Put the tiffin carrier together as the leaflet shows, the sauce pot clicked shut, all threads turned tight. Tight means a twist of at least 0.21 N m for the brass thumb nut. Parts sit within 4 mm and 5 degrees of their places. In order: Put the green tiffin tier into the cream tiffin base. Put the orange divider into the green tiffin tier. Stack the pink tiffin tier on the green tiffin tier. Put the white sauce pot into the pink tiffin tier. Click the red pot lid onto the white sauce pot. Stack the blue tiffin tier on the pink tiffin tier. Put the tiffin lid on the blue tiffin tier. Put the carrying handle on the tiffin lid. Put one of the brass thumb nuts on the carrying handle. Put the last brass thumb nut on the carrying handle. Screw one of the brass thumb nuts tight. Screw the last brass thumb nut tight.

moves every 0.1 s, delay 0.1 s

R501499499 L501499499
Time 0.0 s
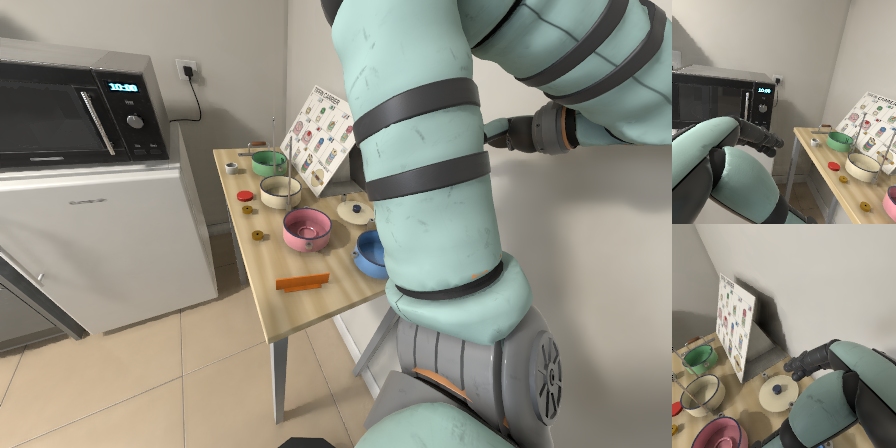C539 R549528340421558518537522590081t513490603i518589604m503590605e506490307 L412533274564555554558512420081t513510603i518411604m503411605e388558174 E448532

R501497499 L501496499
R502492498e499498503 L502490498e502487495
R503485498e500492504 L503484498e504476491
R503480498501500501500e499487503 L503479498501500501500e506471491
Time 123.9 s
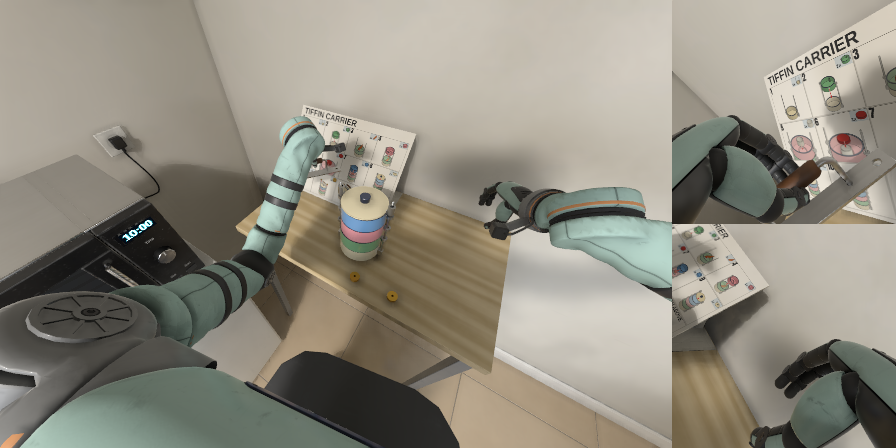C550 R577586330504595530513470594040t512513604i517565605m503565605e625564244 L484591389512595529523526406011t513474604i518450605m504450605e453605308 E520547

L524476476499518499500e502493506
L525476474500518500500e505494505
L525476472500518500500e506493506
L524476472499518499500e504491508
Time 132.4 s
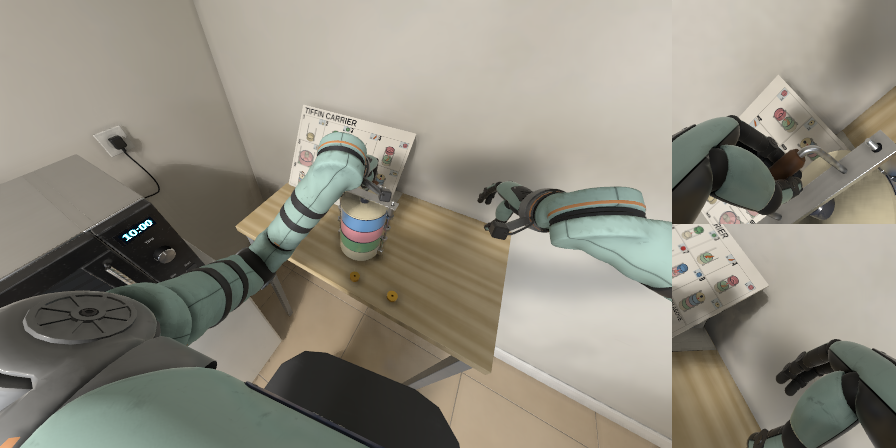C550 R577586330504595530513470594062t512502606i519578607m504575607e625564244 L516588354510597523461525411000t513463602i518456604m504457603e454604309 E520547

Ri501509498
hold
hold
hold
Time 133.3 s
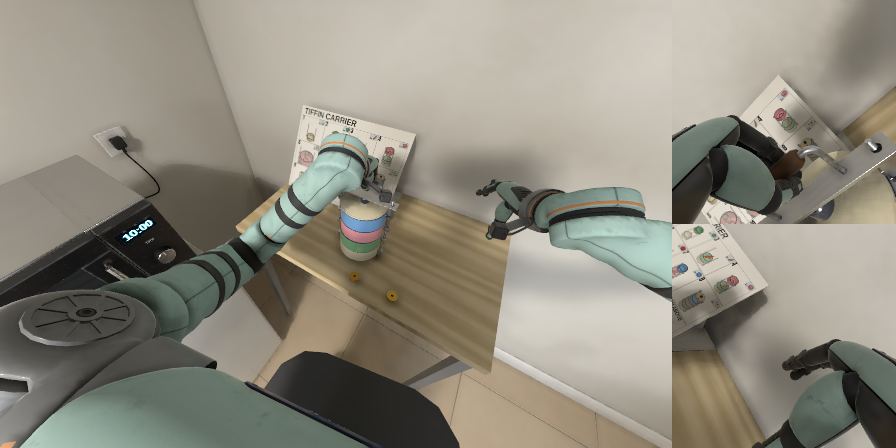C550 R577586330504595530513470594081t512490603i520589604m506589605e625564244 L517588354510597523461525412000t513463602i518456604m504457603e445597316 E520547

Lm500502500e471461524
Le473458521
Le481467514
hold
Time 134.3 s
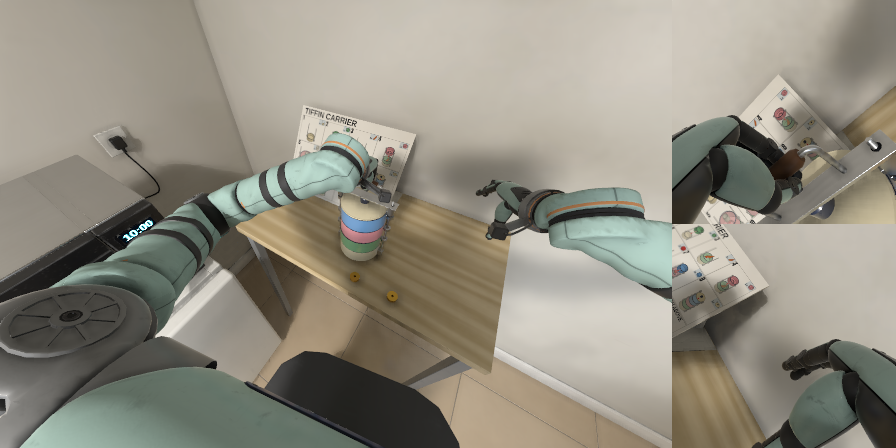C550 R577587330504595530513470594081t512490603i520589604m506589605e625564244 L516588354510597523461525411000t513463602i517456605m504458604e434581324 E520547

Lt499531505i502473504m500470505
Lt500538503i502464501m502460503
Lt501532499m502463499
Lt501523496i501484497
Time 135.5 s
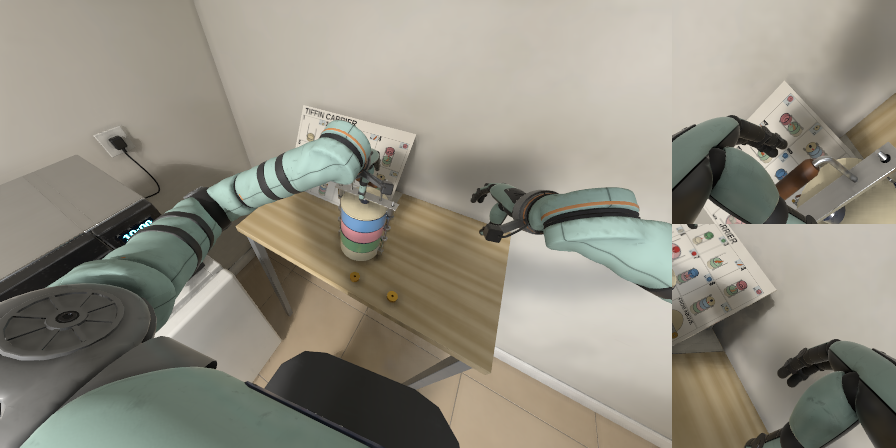C550 R570589327503596526510474596056t512507604i520575605m506575605e624565247 L516580352510597523461524411069t513500605i520419606m505417605e436576327 E520547

R467535485493494500500i500495500m500495500 L492485459494504503500t500490500i500510500m500512500
R467537484493494500500t500502500i500501500m500499500 L491493452493505504500i500508500m500510500
R467537484493494500500t500506500i500499500m500498500 L491498452493505504500i500504500m500505500
R467538485493495500500t501500500i500499500m500498500 L491507460493505504500i500503500m500504500
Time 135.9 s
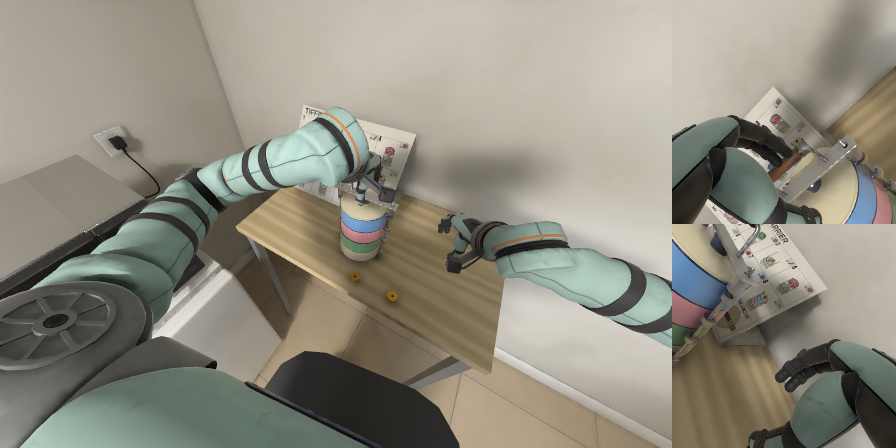C550 R556606321501599516501484599048t512511605i520572606m506571605e618575252 L513576333507599514454515413049t513491605i520430606m505429605e435566330 E520547

R467537485493495500500t500501500i500499500 L492517472493504504500t500495500i500499500m500501500
R468538485493494500500t500497500i500497500m500498500 L495531486495502503500t499500500i500501500m500502500
R469538486493494501500t500498500 L498543496497502501500t500497500i500502500m500502500e495546486
R472537487494495501500 L499548499497502501500t500502500i500501500m500501500e494555479
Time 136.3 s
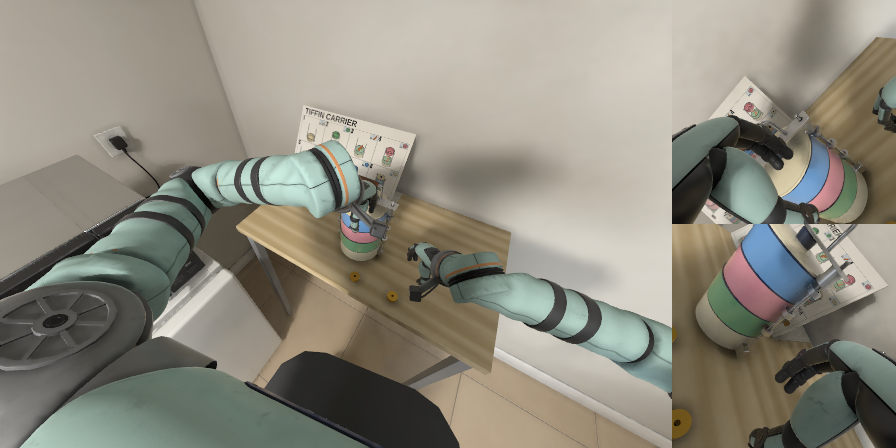C550 R542623314500600505492495600046t513511605i520569606m506569605e610586256 L511589326503600507449508414045t513489605i520431606m505431605e432575327 E520547

R476534489495496500500 L499549500497501501500e492550476
R484526492497497500500 L500548499498501501500
R493517495 L500549499499502501500
R498508498 L500548499499502501500
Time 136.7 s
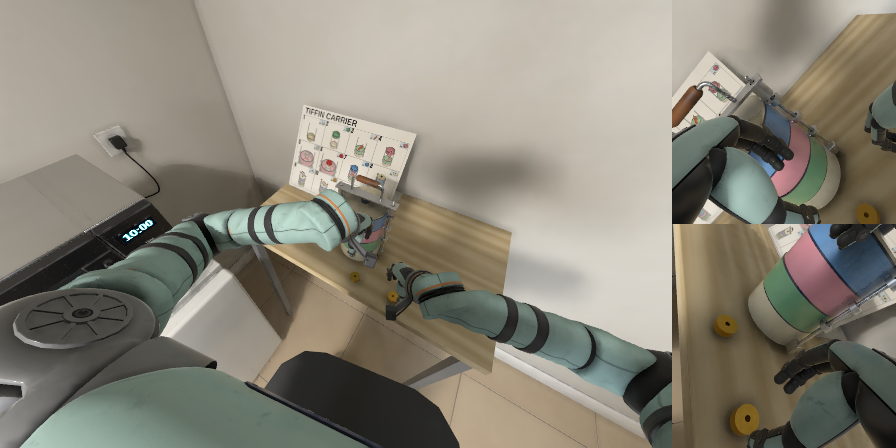C550 R535636311500600500488500599046t513510605i520569606m506569605e605593255 L511611326501600503447503415046t513490605i520431606m505432605e429593317 E520547

L500548499498501501500
L500545499
L500539499499501500500
L500528499
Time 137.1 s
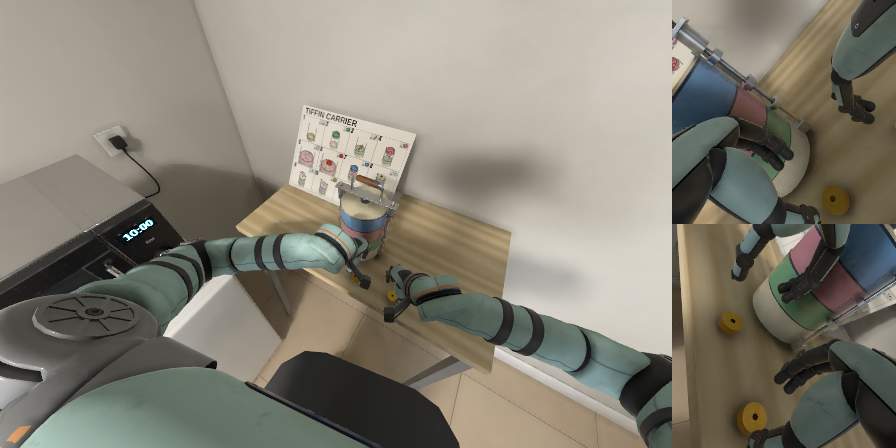C550 R534636311500600500488500599046t513510605i520569606m506569605e605594255 L511629326500600501446500416046t513490605i520431606m505432605e425600310 E520547

L500517499500501500500
L500507499
L500501499
hold
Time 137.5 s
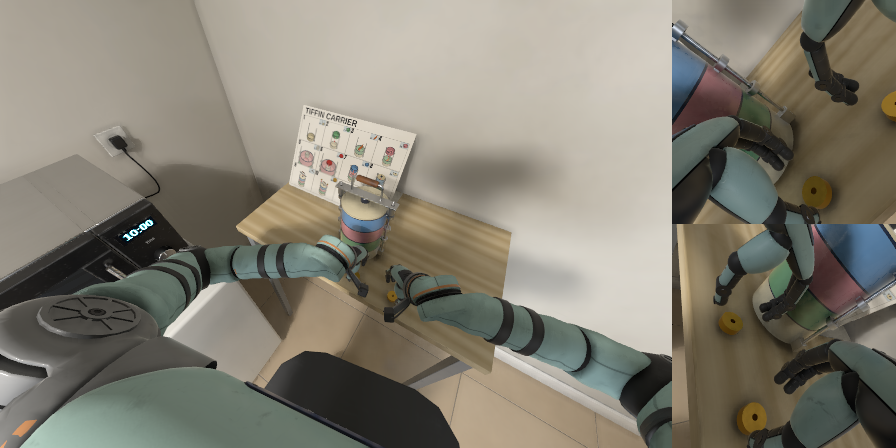C550 R534636311500600500488500599046t513510605i520569606m506569605e605594255 L511636326499600500445500416046t513490605i520431606m505432605e424602308 E520547

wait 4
L501498499
hold
hold
hold
R501503499 L499503499
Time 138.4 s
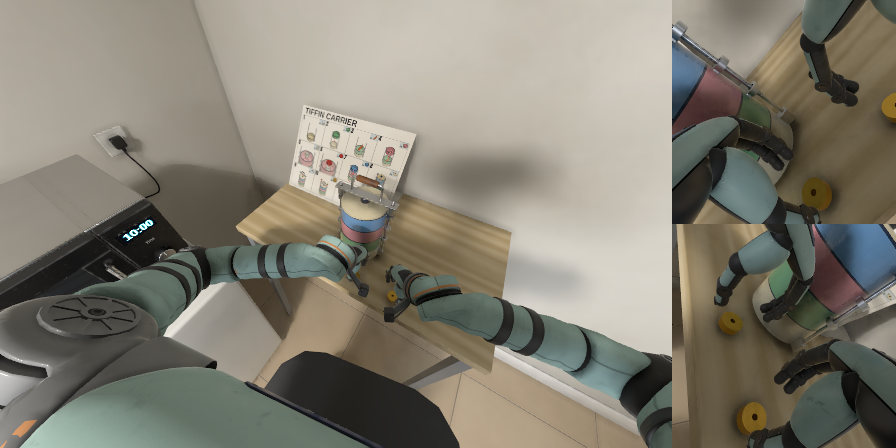C550 R534636311500600500488500599046t513510605i520569606m506569605e605594255 L511636326500600500445500416046t513490605i520431606m505432605e424602308 E520547

R501509499 L499509499
R501514499 L499514499
R501516499 L499517499
R500513500e499502498 L499514499
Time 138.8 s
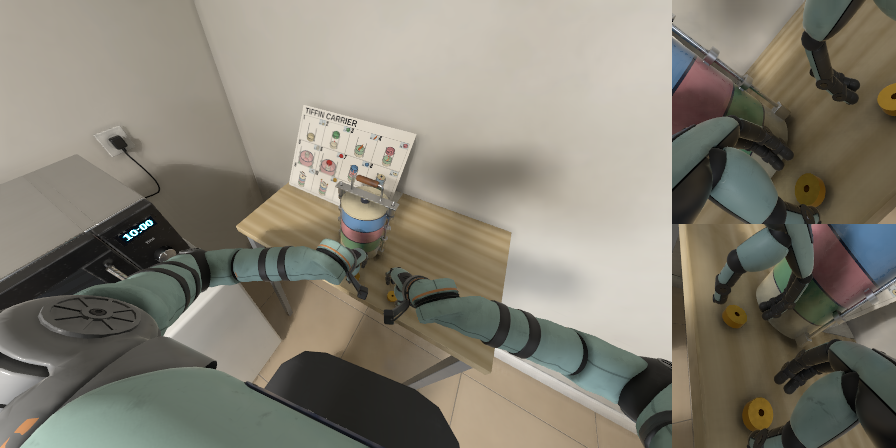C550 R535641311500600500488500599046t513510605i520569606m506569605e605595254 L511640326500600500445500416046t513490605i520431606m505432605e423604306 E520547

R499509499e499501500 L500509499
R500504499 L500504499
hold
hold
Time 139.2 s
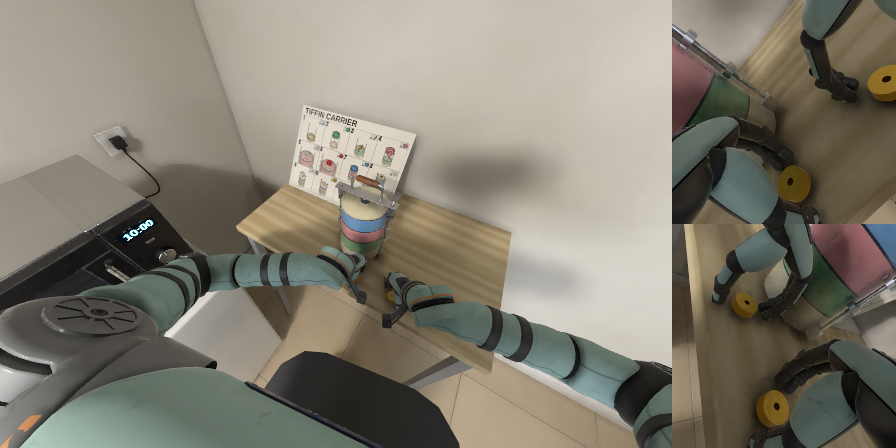C550 R535645311500600500488500599046t513510605i520569606m506569605e604596253 L511645326500600500445500416046t513490605i520431606m505432605e423605305 E520547

Rt500503500i500497500m500497500 Lt500497500i500503500m500503500
Rt500505500i500495500m500495500 Lt500495500i500505500m500505500
Ri500495500m500495500 Lm500505500
Rt500504500i500495500m500495500 Lt500495500i500505500m500505500
Rt500504500i500494500m500495500 Lt500496500i500506500m500505500
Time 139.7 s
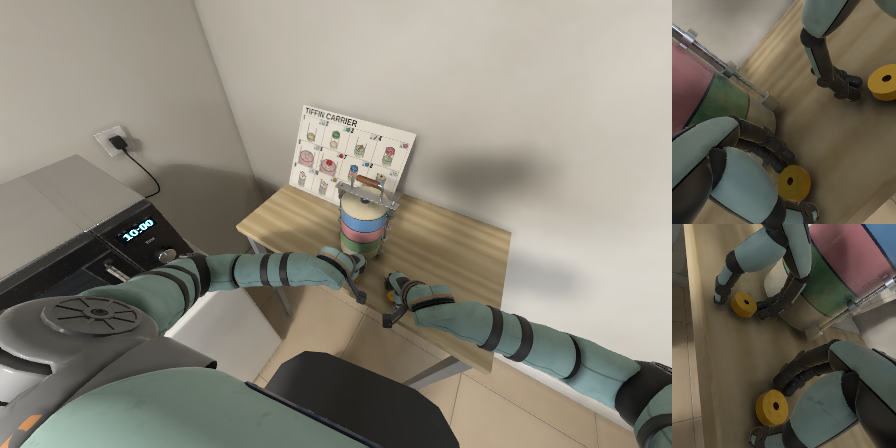C550 R535645311500600500488500599037t513514605i520564606m506564605e604596253 L511645326500600500445500416038t513486605i520435606m505436605e423605305 E520547

Rt500504500i500494500m500495500 Lt500496500i500506500m500505500
Rt500504500i500494500m500495500 Lt500496500i500507500m500505500
Rt500504500i500494500m500495500 Lt500496500i500507500m500505500
Rt500505500i500494500m500495500 Lt500495500i500507500m500505500
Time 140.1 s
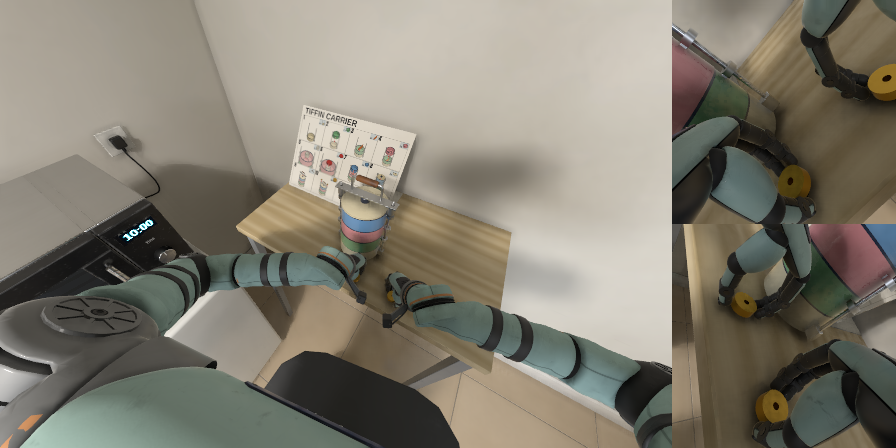C550 R535645311500600500488500599027t513518605i520557606m505558605e604596253 L511645326500600500445500416027t513481605i520443606m505442605e423605305 E520547

Rt500505500i500494500m500495500 Lt500495500m500505500
Rt499500500i500499500m500494500 Lt500498499i500503499m500501499
Rt500504499i499496499m500498499 Lt500493498i499504498m500502498
Rt501509498i499495498m500497498 Lt501489497i499506498m500504498
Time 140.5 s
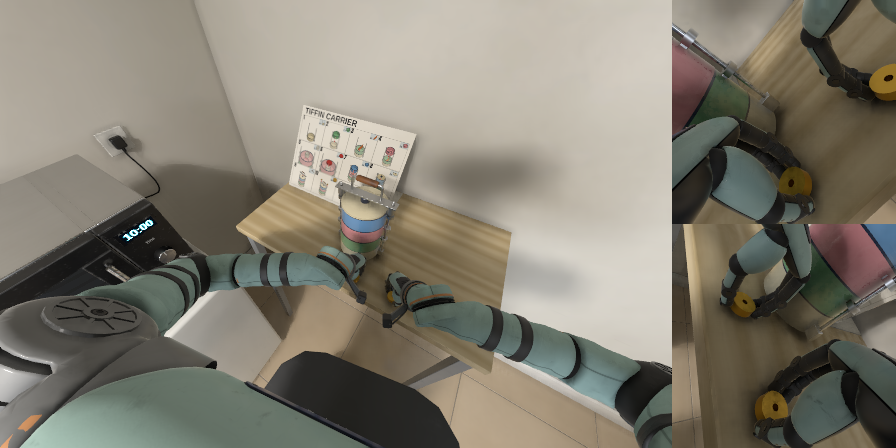C550 R535645311500600500488500599023t513519605i520554606m506554606e604596253 L511645326500600500445500416023t513481605i520446606m505445606e423605305 E520547

Rt501511497m500498498 Lt501487497i499506498
Rt501510498 Li499507498
Lm500505498
hold
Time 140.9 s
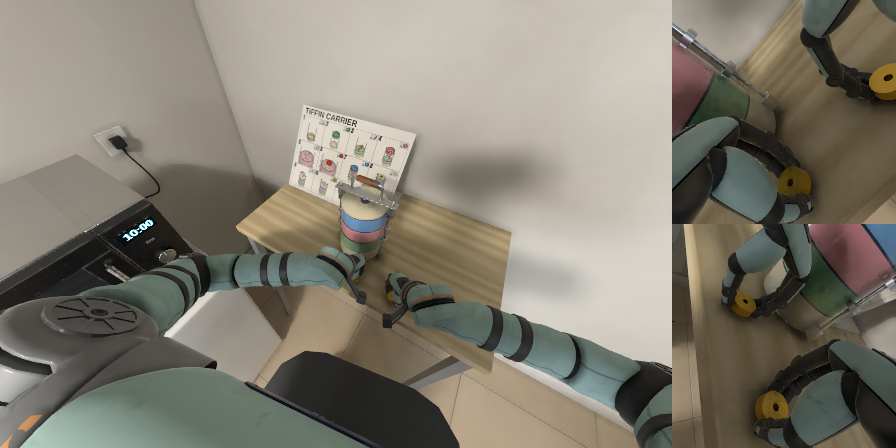C550 R535645311500600500488500599022t513520604i520554606m506555605e604596253 L511645326500600500445500416021t513479604i520446606m505445605e423605305 E520547

hold
L500492499
Ri499494498 L500484499
Rm500496499 L500474499e502492509
